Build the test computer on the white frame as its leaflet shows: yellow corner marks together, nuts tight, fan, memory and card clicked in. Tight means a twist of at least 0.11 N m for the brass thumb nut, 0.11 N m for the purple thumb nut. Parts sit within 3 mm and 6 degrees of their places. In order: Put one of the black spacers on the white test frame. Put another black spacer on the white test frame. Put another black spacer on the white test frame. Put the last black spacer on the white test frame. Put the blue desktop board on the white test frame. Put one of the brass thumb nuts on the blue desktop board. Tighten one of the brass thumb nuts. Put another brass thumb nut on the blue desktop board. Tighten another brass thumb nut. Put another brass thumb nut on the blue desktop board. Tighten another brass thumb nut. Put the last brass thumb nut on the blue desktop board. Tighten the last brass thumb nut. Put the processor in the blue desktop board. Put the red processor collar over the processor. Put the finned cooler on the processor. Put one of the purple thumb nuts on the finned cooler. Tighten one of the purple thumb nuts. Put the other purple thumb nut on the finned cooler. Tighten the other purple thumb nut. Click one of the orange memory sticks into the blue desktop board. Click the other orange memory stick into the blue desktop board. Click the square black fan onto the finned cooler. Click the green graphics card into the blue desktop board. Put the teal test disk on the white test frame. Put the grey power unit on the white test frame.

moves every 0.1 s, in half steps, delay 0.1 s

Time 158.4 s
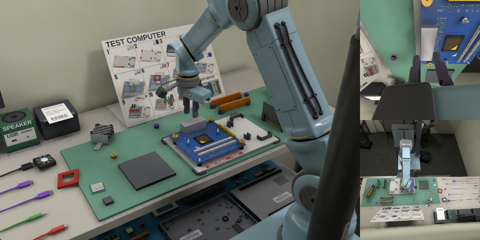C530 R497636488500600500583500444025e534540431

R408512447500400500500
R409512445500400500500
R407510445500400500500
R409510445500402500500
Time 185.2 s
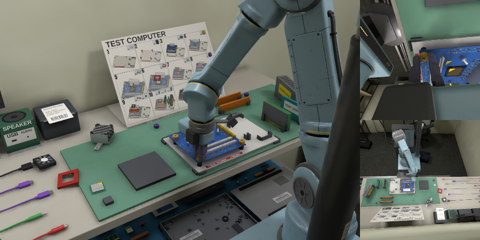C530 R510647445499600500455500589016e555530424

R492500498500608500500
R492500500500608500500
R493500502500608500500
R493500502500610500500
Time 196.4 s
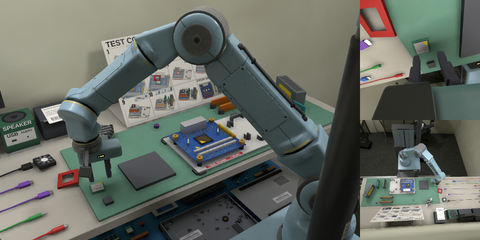C530 R439648425500600500592500538033e507552416

R500508500
hold
hold
hold
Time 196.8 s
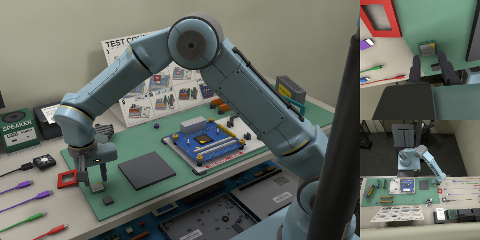C530 R437650425500600500592500540033e506553416

R499508502502500501500
R499518504
R499520502
R502518501
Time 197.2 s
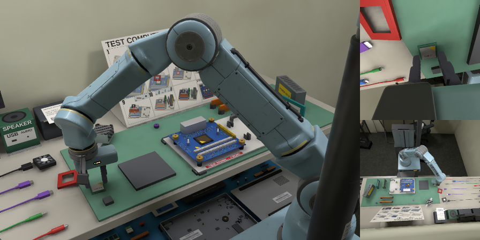C530 R437653425499600500592500540033e505554416

R502514501
R501508502
hold
hold
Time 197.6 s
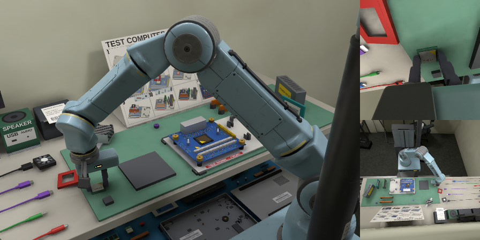C530 R437655425499600500592500540033e504555417

R500500500500500500491
hold
hold
hold
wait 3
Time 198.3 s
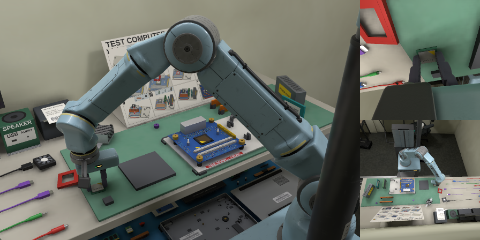C530 R437655425499600500592500540029e504555417

R500500500500500500492
hold
hold
R500494500
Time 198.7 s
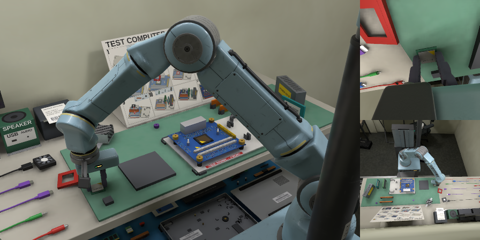C530 R437655425499600500592500540029e504555417

R504488501500504500500
R522482512500526500500
R544478528500552500500
R566476542500572500500
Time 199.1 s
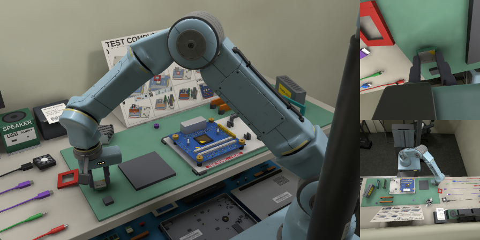C530 R441652427499600501596500527029e506553416

R578480549500586500500
R585484553500592500500
R587484556500592500500
R589484556500596500500
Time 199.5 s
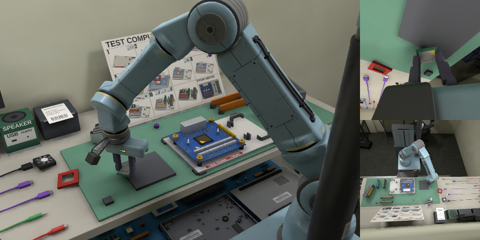C530 R461647440499600501588501453029e518542414

R585484553498594499500
R585486553498592499500e541476502
R589486556500594500500e540478504
R587486556500594500500
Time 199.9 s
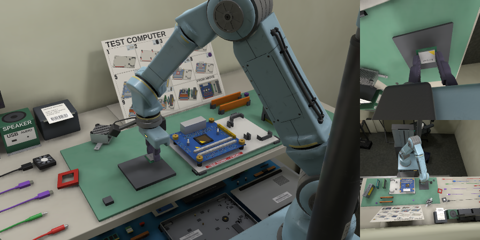C530 R480644453499600501535501406029e528537414

R587484556501594498500
R589484556501594498500
R587486554500594500500
R587494554500594500500
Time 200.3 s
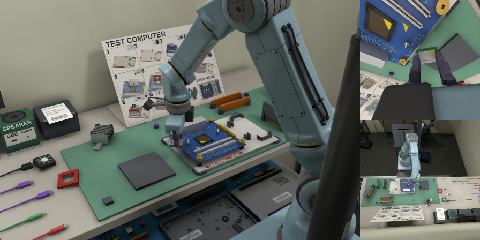C530 R500640465500600501464501407029e534534414

R583502553500590500500
R571514545500578500500
R554522533500562500500
R527522517501534498500
